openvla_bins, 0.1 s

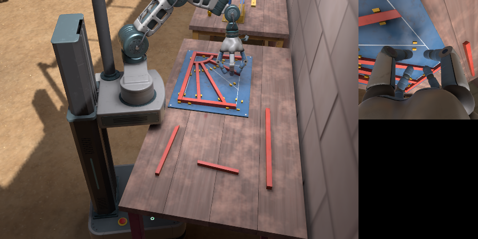R 248 -232 1606, 6 91 42, -13 42 -90, 44, tips 0 -32 157, 31 0 157, 0 31 157, -31 0 157. Base. Camera 980, 0 -75 -66

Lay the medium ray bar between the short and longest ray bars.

121 139 115 124 137 133 70 128 128 128 128 128 128 128 128 128 128 128 128 128 128 128
